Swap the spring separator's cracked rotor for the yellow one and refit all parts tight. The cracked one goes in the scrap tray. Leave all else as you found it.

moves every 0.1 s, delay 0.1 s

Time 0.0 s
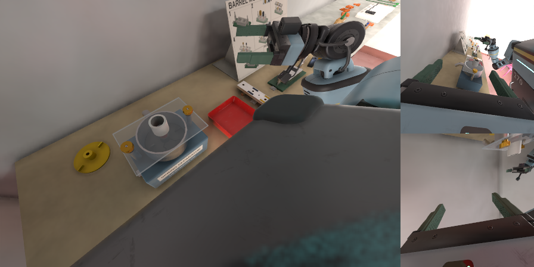C559 R523543341401508512489504401110e605600294 L411542264570506571571493430110e403599186 E460559

hold
R500497500e502496500 L500497500e496494492
R500489500e506487499 L500489500e490481481
R501481499e508478499 L501481499e488470476
R500500499e499502500 L500500499500500500500
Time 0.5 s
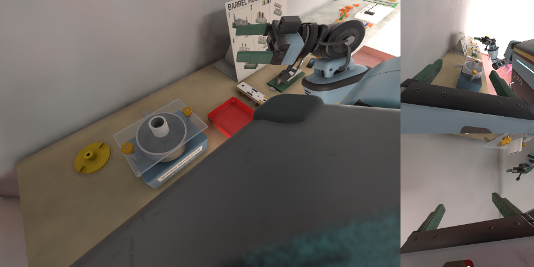C559 R523544342401508512488503401110e606599294 L411542265571506571571494430110e401598184 E460559

hold
hold
hold
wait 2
B497497500
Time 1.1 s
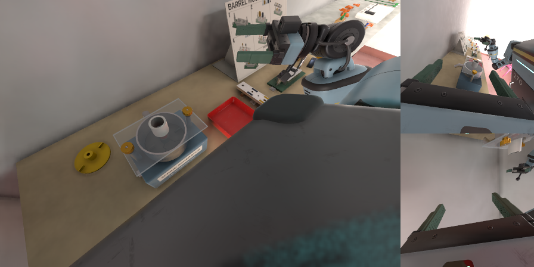C559 R523543342401508512488504401110e605599294 L412542265571506570571494430110e401598184 E460559

B490492501
B482485502
B475479503
B469474504
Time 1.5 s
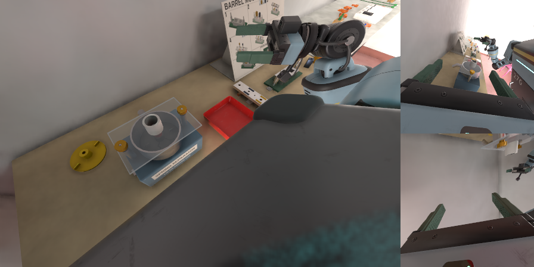C559 R523543342401508512488504401110e606599294 L412542265571506570571493430110e402598184 E460559

B465470504
B462467504
B460466504
B459465505
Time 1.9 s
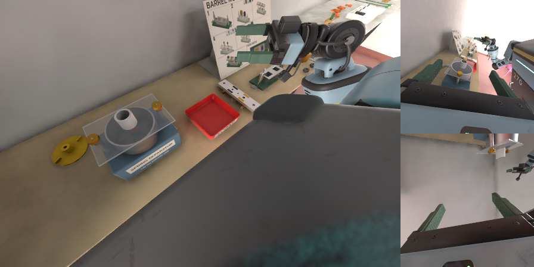C559 R523543342401508512488504401110e603599295 L412542265571506570571493430110e399598185 E460559

B460466505
B463469504
R499500500 B467472504
B472476504
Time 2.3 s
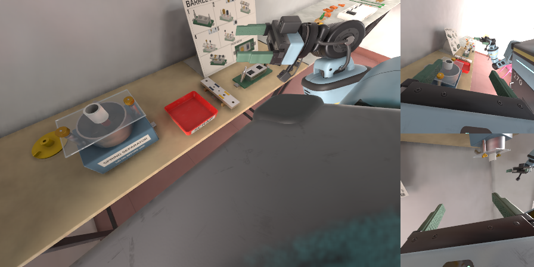C559 R523543342401508512488504401110e605599294 L412542265571506571571494430110e401598184 E460559

B478481503
B485487502
B493494501
hold
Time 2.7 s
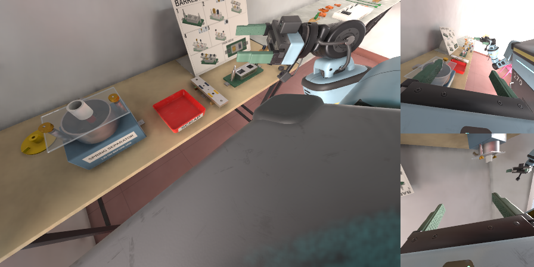C559 R523543341401508512489504401110e604599294 L411541265571506571571494430110e400598185 E460559

hold
hold
hold
hold
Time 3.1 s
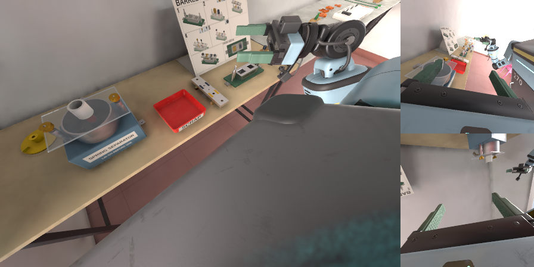C559 R523543341401508512488504401110e606599294 L412542265571506570571494430110e401598184 E460559

hold
hold
E510495
E535483
E568467
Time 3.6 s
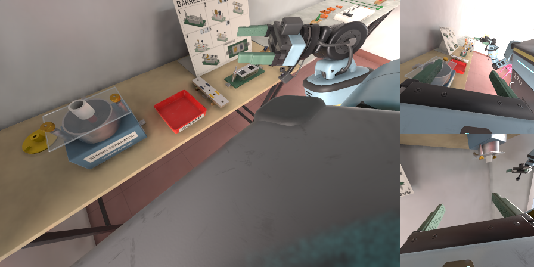C558 R525543341401508514486504401110e607599292 L412542266572506569569494428110e400598186 E461558

E599453
E618444
E619444
E601452
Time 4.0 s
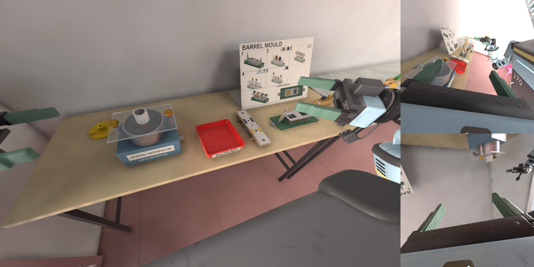C547 R567547319415508553448504415110e622603241 L434546296594506534534494406110e390602228 E485547

E567468
hold
hold
hold
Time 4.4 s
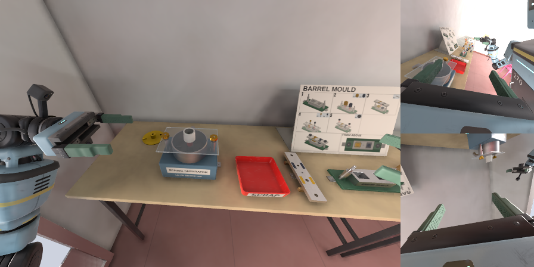C539 R590550294434508575425504434110e620606204 L456549311600506506506494400110e395605258 E502539

hold
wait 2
R497500501496498504497 L504499499501503506495
R494500502491495508492 L509498497503506513486
R490499504487492513500 L513498498505510520500
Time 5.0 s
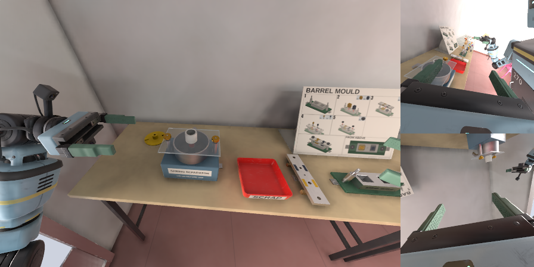C539 R589550294433508573426498433103e622605204 L458548311599512502502495400100e393600263 E502539

R486499505483491516493 L514499499506513525492
R481498508478490518500 L512500501507514528500
R477497510475489519492 L510502503506514529491e500446535
R474496513474489518500 L509503506506515528500e498440529
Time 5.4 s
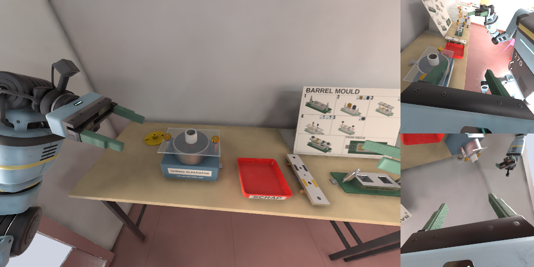C539 R582549297421510561441461429088e628597209 L463548311586549487484502401081e393580278 E502539

R471495515473489517492 L507503508505517527490e503439526
R467494517472490515500 L506503510505519525500e511441524
R465494519471491512491 L507504512505520523489e520446522
R465494519472493509500 L506505514504520520500e524453518
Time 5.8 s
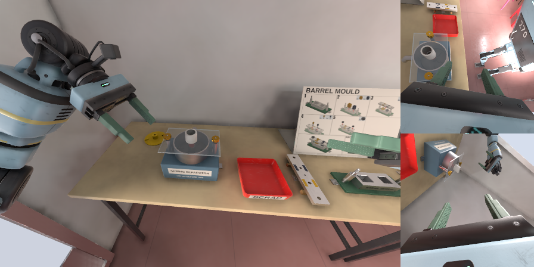C539 R571548303412510546462426444079e634588217 L466550314559576474461499408069e395560287 E502539

R467495519474495507500e500482540 L505506516504519518500e524456513
R466496520474496505491e487499549 L505507518504520516487e523452509
R462496522472496503500e478503557 L505508522505523514500e527449506
R458497524471497500490e475494559 L504511525506525513497e533455504
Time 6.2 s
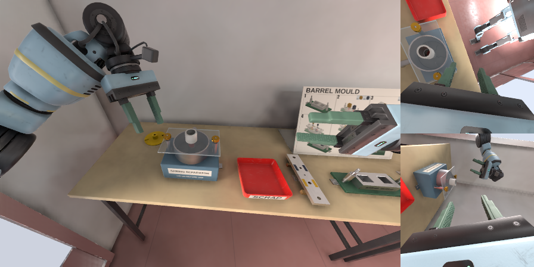C539 R557546312407516533476406477061e635579234 L469552321526590466437490423045e405540293 E502539

R455498526469499496500e473483559 L503515529507528510500e536468504
R454500527467501493491 L503518531509529506500e532478503
R455502527468503490500 L503522530512530501500e519483500
R458505525470505487500 L502523527514529498500e504489497
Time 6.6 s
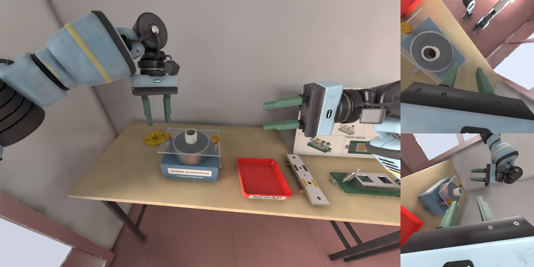C539 R539546323407531520473406523042e623574260 L470558333499596471414485452042e420524295 E502539

R461507522471507483500 L502522520515525495500e490497497
R465510520473509480500 L502519514514520493500
R470513518476511478500 L500513508511514494500
R476516515479513476500 L500507504507508496500
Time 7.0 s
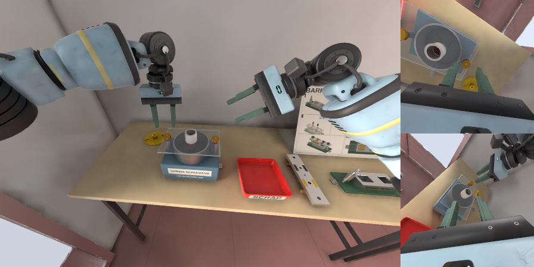C539 R522549334419558509459434563042e607559279 L471567343497600494401496486042e417522293 E502539

R482517512483514475500
R486519510485515473500 L501501500
R490521508487516472500 L501501500500500500500
R493522505490516471500
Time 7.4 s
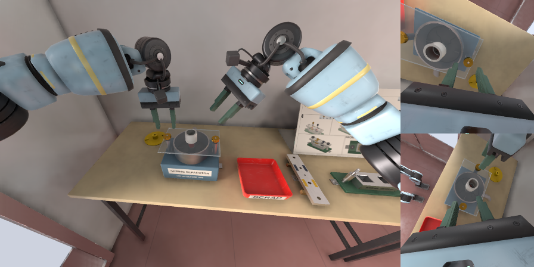C539 R514556339447585502458471586042e590544288 L471568344500600500400500493042e414523293 E502539

R498522502494516472500
R501520500496514474500
R503515499498510481500
R502510499499506489500e488489500 Le500500500
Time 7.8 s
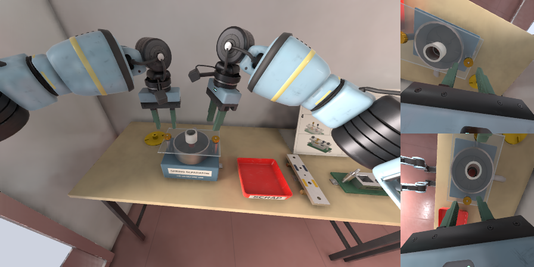C539 R513565341486599499473498596042e573535292 L471568344500600500400500493042e414524293 E502539

R502507500501505493500
R502505500502504494500
hold
R500501500
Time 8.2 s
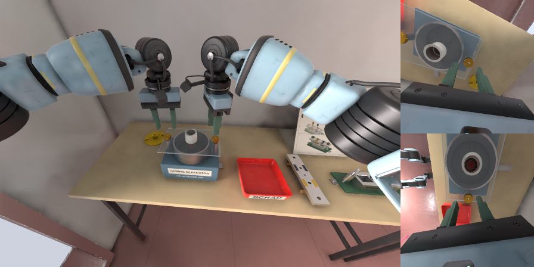C539 R514569340500600500482500598042e570532292 L471568344500600500400500493042e414524293 E502539

hold
hold
R504509501 L498509500
R507518502 L497518500501500500500
R507523503 L497522500
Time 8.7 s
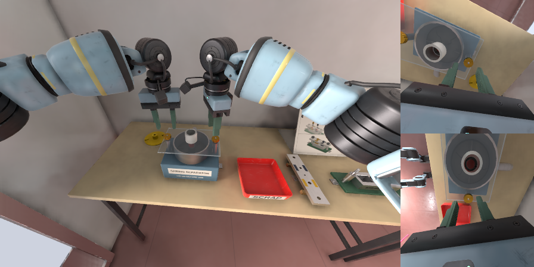C539 R515572341501600500482500598042e571534292 L470571344500600500400500493042e413526293 E502539

R505523502 L499520500
R502519501 L499518500
R501514500 L500513500
R500508500 L500507499
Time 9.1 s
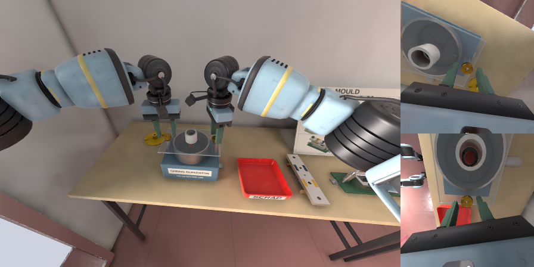C539 R517580341501600500482500598042e573538292 L470579344500600501400500493042e412529293 E502539

hold
L500500500
R500500499500500500460 L500500500500500500460
R500500500500500500460 L500500500500500500460
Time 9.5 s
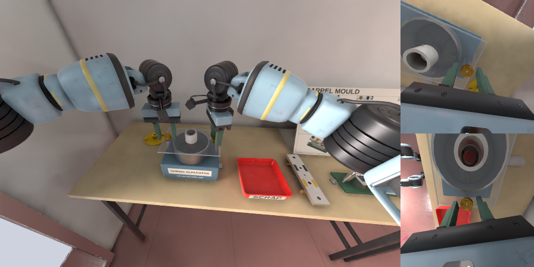C539 R517582341501600500482500598042e574539292 L470580344500600501400500493042e411529294 E502539

R500500500500500500463 L500500500500500500460
hold
hold
L500500500500500500464
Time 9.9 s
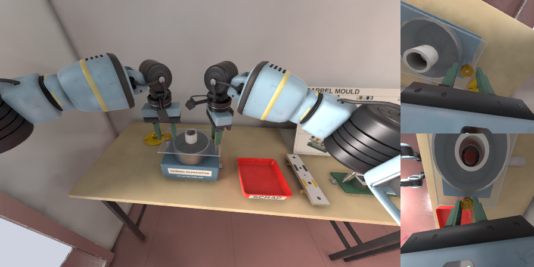C539 R517582341501600500482500598026e574539292 L470580344500600501400500493029e411529294 E502539

hold
hold
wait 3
R500500501500478500500 L500500501500477500500
R500499501500454500500 L500500501500454500500e501495499
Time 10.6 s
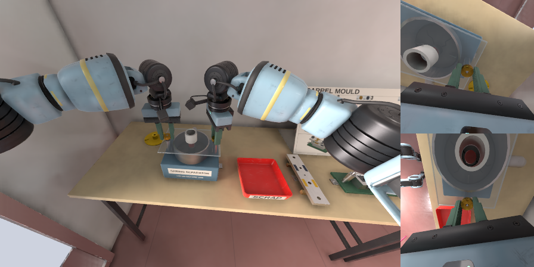C539 R517582341501600500477500597025e574539292 L470580344500600501401501489027e411529294 E502539

R500499501500446500500 L499500500500446500500
R500499500500445500500 L499500500500445500500
R500499500500445500500 L499500500500445501500e500494498
R500499500500444500500 L499500500500445501500
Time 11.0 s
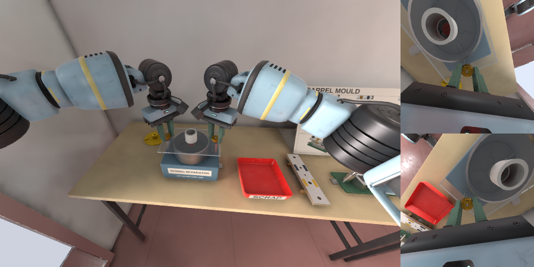C539 R517582341501600500409501542025e573539292 L470580344501600501448501414025e412527293 E502539

R500499500500445500500 L499500500500445501500
R500499500500444500500 L499500499500445501500e501492498
R500499500499444500500 L499500499500445501500
R501499500499445500500 L499500499500445501500
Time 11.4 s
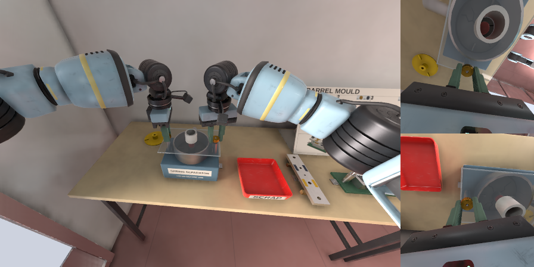C539 R517582341501600500408501461025e573539292 L470580344501600501528501404025e412524292 E502539

R501499500500445500500 L499500499500445501500
R501499500500445500500 L499500499500445501500e502490497
R501499500500444500500 L499500499500444501500
R501499500500445500500 L499500498500445501500
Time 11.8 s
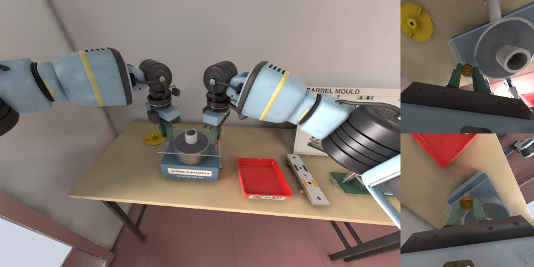C539 R517582341501600500457500410025e573540292 L470580344501600501584500446025e413522292 E502539

R501499501499445500500 L499500498500445501500
R501499501499445500500 L499500498499445501500
R501499501500444500500 L500500498499445500500e504489497
R501499501500444500500 L500500498499445500500
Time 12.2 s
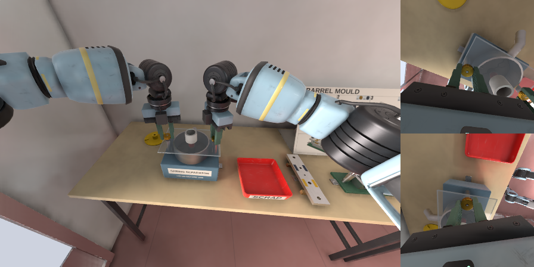C539 R517582341501600500538499408025e573540292 L470580344501600501596499526025e414519291 E502539

R501499501499445500500 L500500498499445501500
R501499501499445500500 L500500498499445501500
R501499501499445500500 L500500498500446501500
R501499501500444500500 L500500498499445501500
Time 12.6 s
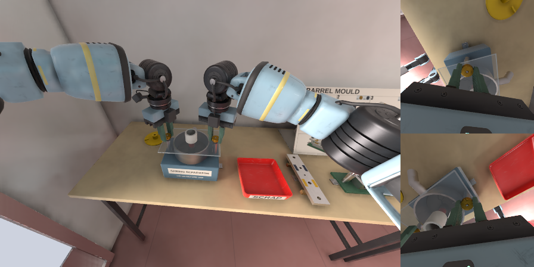C539 R517582341501600500597499476025e573540292 L470580344501600502537498593025e416514290 E502539

R500499501500445500500 L500501498499445500500e507489497
R500499501500449500500 L500501499499448500500
R500499501500467500500 L500501499499468500500
L500501499499489500500
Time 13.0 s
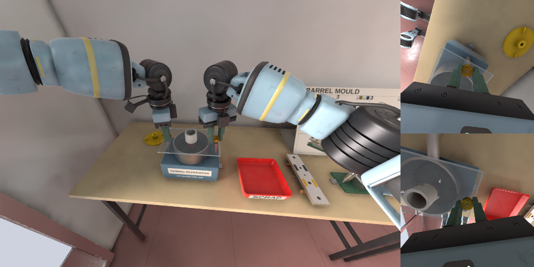C539 R517582341501600500591499541025e573540292 L470580344501600501472499596025e418510289 E502539

hold
hold
R500500501500500500511 L500501499499500500511
hold
hold
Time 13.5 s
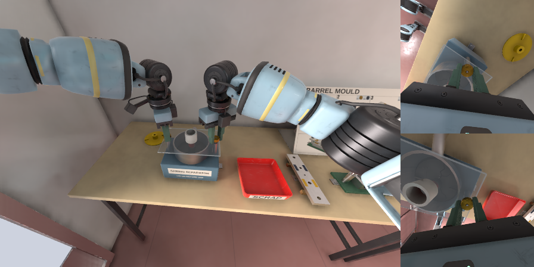C539 R517582341501600500589499545030e573540292 L470580344501600501468499595031e418510289 E502539

L500499500500500500500
R500500500500513500500 L500499500500512500500
R500500500500535500500 L500500500500534500500
R500500500500550500500 L500500500500549500500
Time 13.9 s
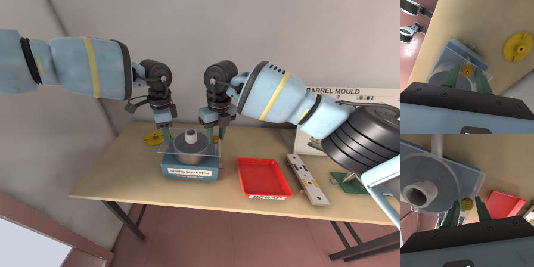C539 R517582341501600500595499531036e573540292 L470580344501600501482499598036e417511289 E502539

R500500500500555500500 L500500500500554500500
R500500500500556500500 L500500500500554500500
R500500500500556500500 L500500500500554500500
R500500500500556500500 L500500500500555500500e497507502
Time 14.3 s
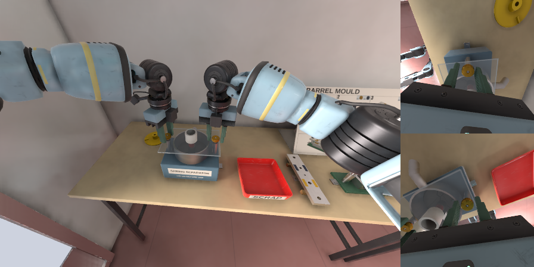C539 R517582341501600500588499452036e573540292 L470580344500600501558499582036e415516290 E502539

R500500500501556500500 L500500500500555499500
R500500500501556500500e501497500 L500500500500554499500
R500500500500555500500 L500500500500554500500
R500500500500555500500 L500500500500555500500
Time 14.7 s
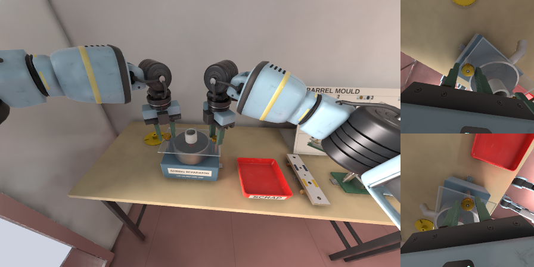C539 R517582341501600500533500406036e573540292 L470580344501600501597499524036e413518291 E502539

R500500500500555500500 L500500501500554500500e498505501
R500500500500556500500 L500500501500554500500
R500500500500556500500 L501500500500554500500
R500500500500555499500 L500501499500554500500
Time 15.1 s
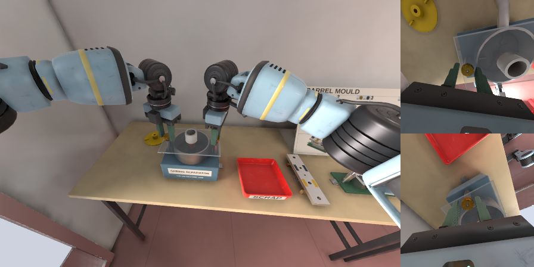C539 R517582341501600500443500418036e573539292 L470580344500600501578500437036e413523292 E502539

R500500500500556499500 L500500500500555500500
R500500500501556500500 L500500500499554500500e500504501
R500500500501555500500 L500500501500554500500
R500500500500555500500 L500500500500554500500
